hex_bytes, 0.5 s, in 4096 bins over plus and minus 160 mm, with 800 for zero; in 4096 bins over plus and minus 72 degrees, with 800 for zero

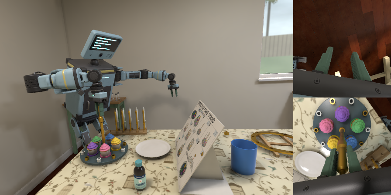R -274 234 830, 0 100 1, -77 0 64, 21. L 283 318 1663, 12 99 2, 78 -8 -62, 40. Base. Camera 470, -1 19 98, 100 6 0

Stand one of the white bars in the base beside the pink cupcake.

8057ED70C7F080781CB94800800800800800800A3C800800800
